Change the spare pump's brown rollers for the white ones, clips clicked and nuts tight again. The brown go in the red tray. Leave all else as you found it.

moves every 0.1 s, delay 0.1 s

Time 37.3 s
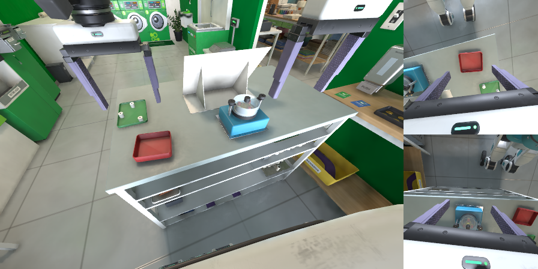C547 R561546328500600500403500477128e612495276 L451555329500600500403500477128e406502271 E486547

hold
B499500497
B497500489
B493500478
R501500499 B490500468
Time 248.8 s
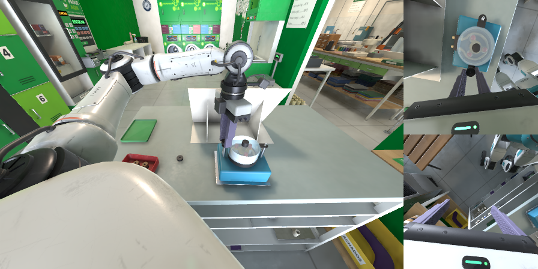C539 R615549220500600500434500575128e593498150 L520582338500600500512500401026e447528346 E548539

L500500500500552500500
L500500500500553500500
L500500500500553500500
L500500500500553500500
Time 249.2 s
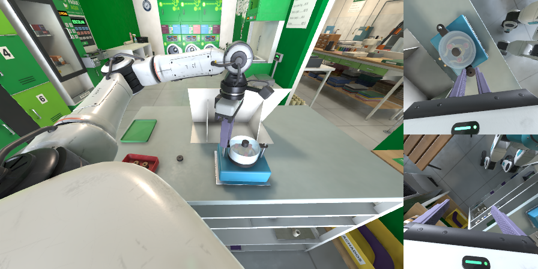C539 R615549220500600500434500575128e593498150 L520582338500600500437500422026e447529346 E548539

L500500500500553500500e500500500
L500500499500553500500
L500500499500553500500
L500500499500553500500
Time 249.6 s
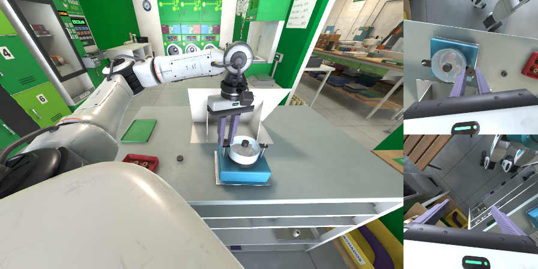C539 R615549220500600500434500575128e593498150 L520582338500600500400500492026e447530346 E548539

L500500499500553500500
L500500499500553500500e500500500
L500500499500553500500
L500500500500553500500
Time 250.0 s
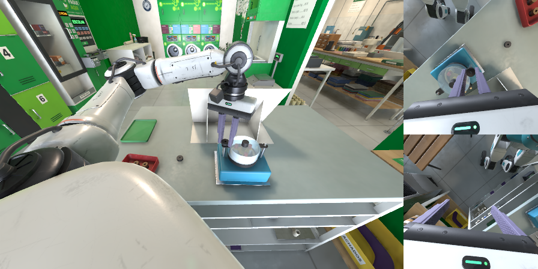C539 R615549220500600500434500575128e593498150 L520582338500600500425500566026e447530346 E548539

L499500500500553500500
L499500500500549500510
L499500500500528500500
L499500500500501500500
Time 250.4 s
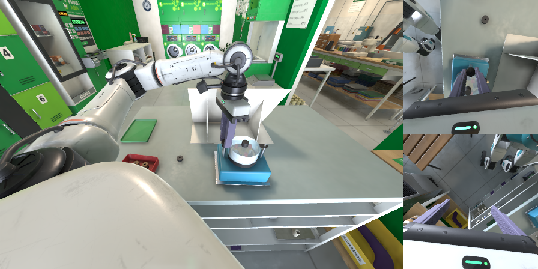C539 R615550220500600500434500575128e593498150 L520582338500600500489500599026e447532347 E548539

L499500500500474500500e499495499
L500500500500455500500
L501500500500447500500
L501500500500446500500
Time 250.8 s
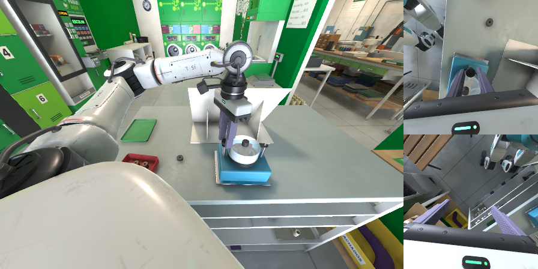C539 R615549220500600500434500575128e593498150 L520582338500600500447500585036e447530346 E548539

L500500500500446500500
L500500500499446500500e499497500
L500500500499446500500
L500500500500446500500
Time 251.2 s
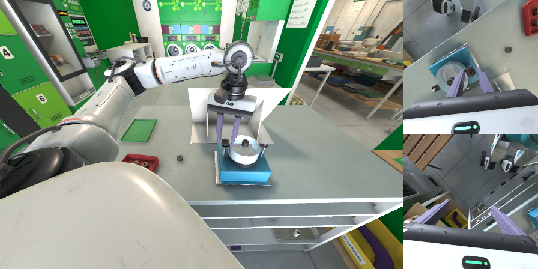C539 R615550220500600500434500575128e594498150 L520582338500600500402500518036e447530346 E548539

L500501500500446500500e498496499
L500500500500446500500
L500499500500446500500
L500500500500446500500
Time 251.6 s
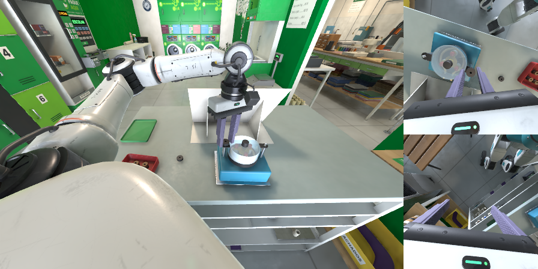C539 R615549220500600500434500575128e593498150 L520582338500600500420500440036e447528346 E548539

L500500500500446500500
L500500500500446500500e498494499
L500500500500446500500
L500500500501447500500
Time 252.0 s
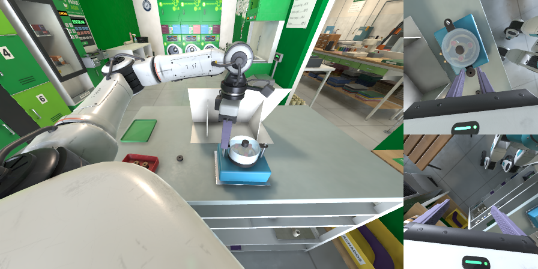C539 R615549220500600500434500575128e593498150 L520582338500600500490500400036e447527346 E548539

L500500500501446500500
L500500500500446500500
L500500500500446500500
L500500500500446500500e499495499
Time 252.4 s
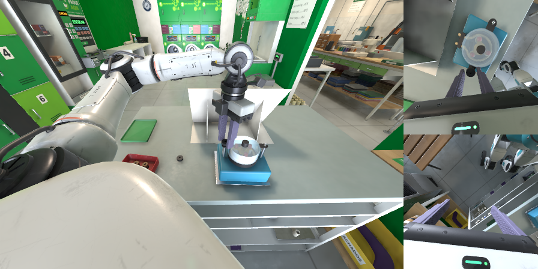C539 R615549220500600500434500575128e594498150 L520582338500600500566500425036e447527346 E548539

L500500500500446500500
L500500500500446500500
L500500500500446500500
L500500500500446500500
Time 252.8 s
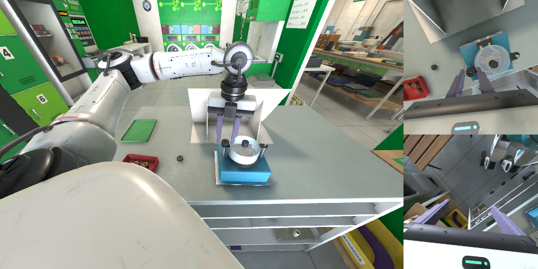C539 R615549220500600500434500575128e594498150 L520582338500600500600500498036e446525346 E548539

L500500500500446500500e499495499
L500500500500446500500
L500500500500447500500
L500500500500450500500
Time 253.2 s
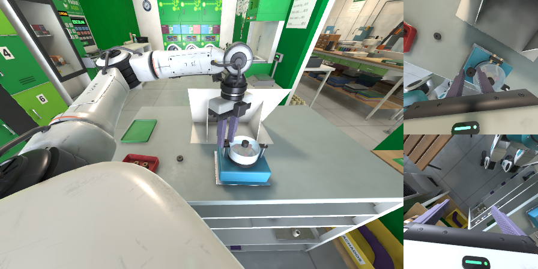C539 R615550220500600500434500575128e594498150 L520583338500600500569500572036e446524345 E548539

L500500500500469500500
L500500500500489500500
hold
hold
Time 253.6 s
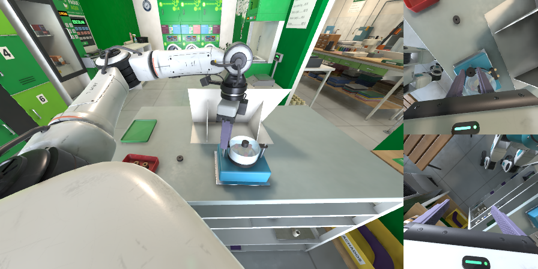C539 R615550220500600500434500575128e594498150 L520583338500600500537500593036e446524345 E548539

L500500500500504500481
L500500500500510500500
L500500500500527500500e500497499
L500500500500544500500
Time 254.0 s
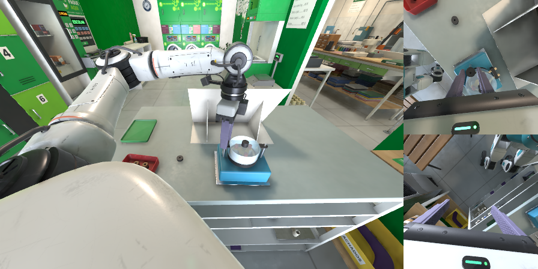C539 R615550220500600500434500575128e594499150 L520582338500600500549500587025e446523345 E548539

L500500500500552500500
L500500500500554500500
L500500500500554500500
L500500500500554500490
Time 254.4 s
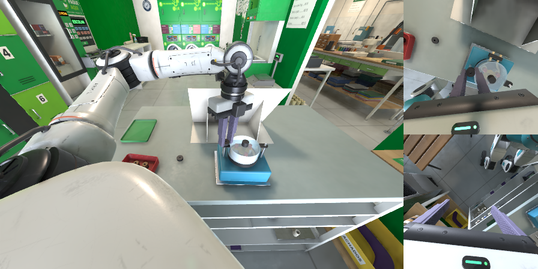C539 R615549220500600500434500575128e593498150 L520582338500600500596500527025e446525345 E548539

L500500500500554500500e500500500
L500500500500554500500
L500500500500554500500
L500500500500554500500
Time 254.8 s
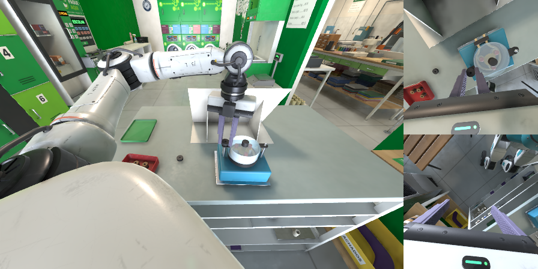C539 R615549220500600500434500575128e593498150 L520582338500600500585500448025e447526346 E548539

L500500500500554500500
L500500500500554500500
L500500500500554500500e500499500
L500500500500555500500
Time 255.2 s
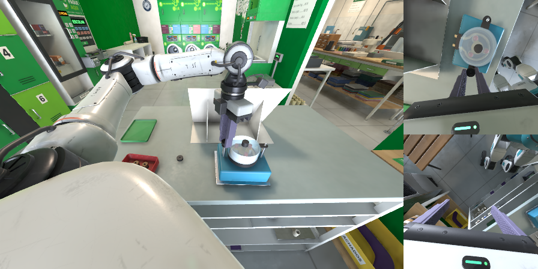C539 R615549220500600500434500575128e593498150 L520582338500600500520500402025e447527346 E548539

L500500500500554500500
L500500500500554500500
L500500500500554500500
L500500500500554500500
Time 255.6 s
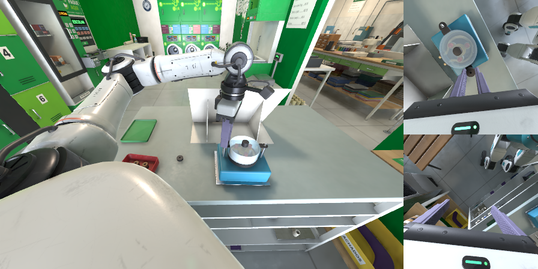C539 R615549220500600500434500575128e594498150 L520582338500600500441500419025e447529346 E548539

L500500500500554500500e499500500
L500500500500554500500
L500500500500554500500
L500500500500554500500
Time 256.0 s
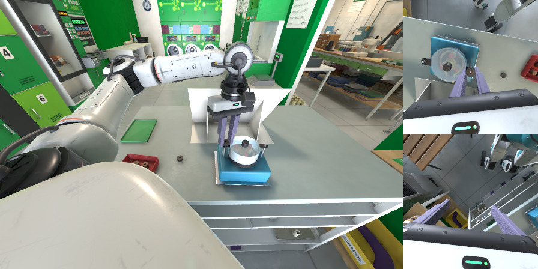C539 R615549220500600500434500575128e593498150 L520582338500600500401500488025e447530346 E548539

L500500500500554500500
L500500500500554500500e500500500
L500500500500554500500
L500500500500554500500
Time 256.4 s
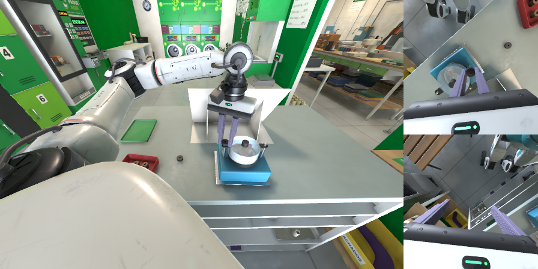C539 R615549220500600500434500575128e594498150 L520583338500600500424500565025e447531346 E548539

L500500500500554500500
L500500500500550500511
L500500500500529500500
L500500500500502500500
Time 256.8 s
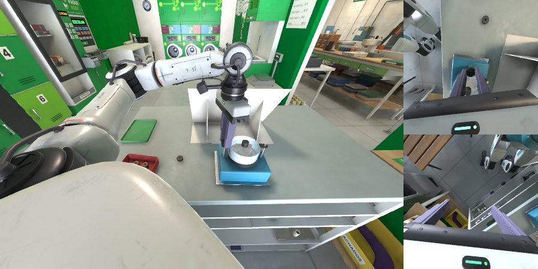C539 R615549220500600500434500575128e594498150 L520583338500600500489500599025e448532347 E548539

L500500500500475500500e500494499
L500500500500455500500
L500499500500447500500
L500500500499446500500
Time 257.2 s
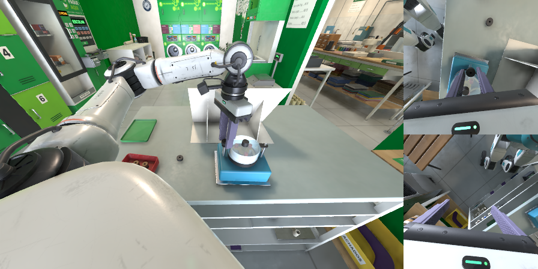C539 R615549220500600500434500575128e593498150 L520582338500600500447500585036e447530346 E548539

L500500500499446500500
L500500500500446500500
L500500500500446500500e499494499
L500500500500446500500
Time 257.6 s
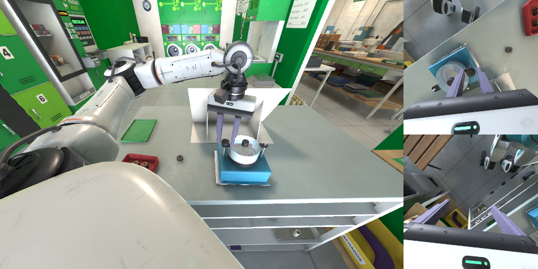C539 R615549220500600500434500575128e593498150 L520582338500600500402500518036e447529346 E548539

L499500500500446500500
L500501500500446500500
L500500500500446500500
L500500500500446500500
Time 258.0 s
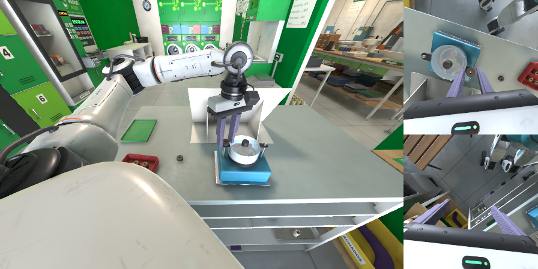C539 R615549220500600500434500575128e593498150 L520582338500600500420500440036e447528346 E548539

L500500500500446500500e498494499
L500500500500446500500
L500499500500446500500
L500500500500446500500
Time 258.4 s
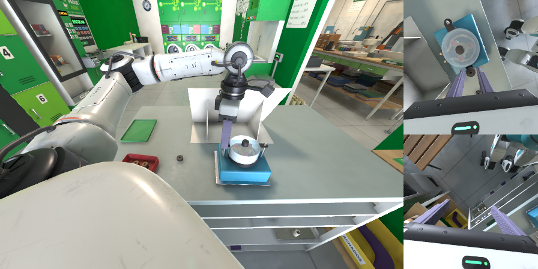C539 R615549220500600500434500575128e593498150 L520582338500600500490500401036e447527346 E548539

L500500500500446500500
L500500500501446500500
L500500500501446500500e499494499
L500500500500446500500
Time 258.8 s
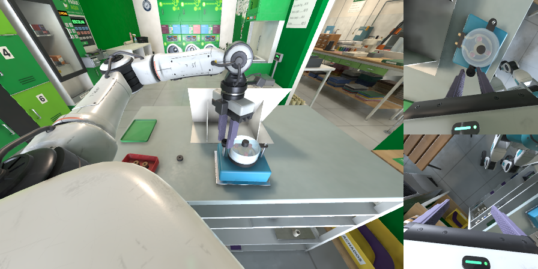C539 R615549220500600500434500575128e593498150 L520582338500600500566500425036e447526346 E548539

L500500500500446500500
L500500500500446500500
L500500500500447500500
L500500500500446500500
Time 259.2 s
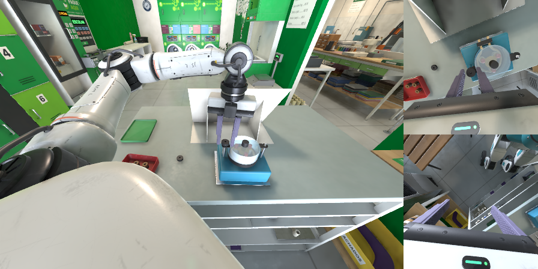C539 R615549220500600500434500575128e594498150 L520582338500600500600500498036e446525346 E548539

L500500500500446500500e499495499
L500500500500446500500
L500500500500446500500
L500500500500450500500
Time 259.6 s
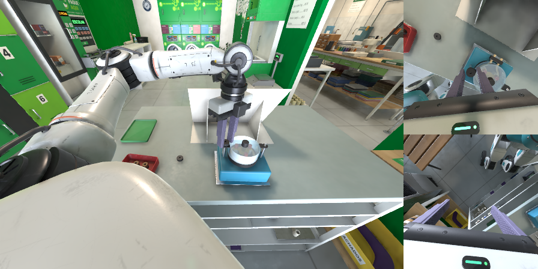C539 R615549220500600500434500575128e594498150 L520583338500600500569500572036e446524345 E548539

L500500500500469500500
hold
L500500500500499500500
L500500500500500500500
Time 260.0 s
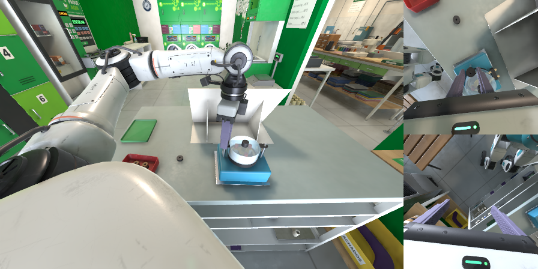C539 R615549220500600500434500575128e594498150 L520583338500600500538500593036e446524345 E548539

hold
L500500500500501500482
L500500500500503500500
L500500500500509500500
L500500500500527500500e500499500
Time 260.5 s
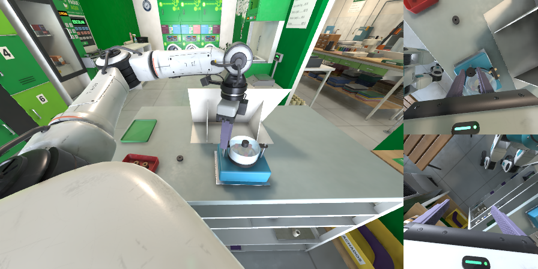C539 R615549220500600500434500575128e594498150 L520583338500600500544500590027e446524345 E548539

L500500500500544500500
L500500500500552500500
L500500500500554500500
L500500500500554500500e500501500
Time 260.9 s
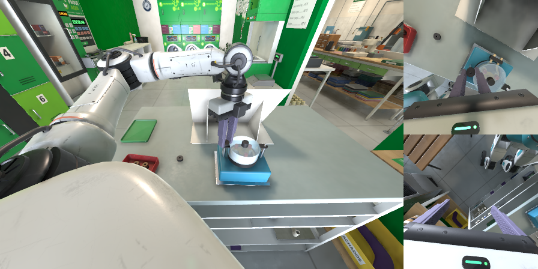C539 R615550220500600500434500575128e594499150 L520583338500600500593500537026e446525346 E548539

L500500500500554500500
L500500500500554500500
L500500500500554500500
L500500500500554500500
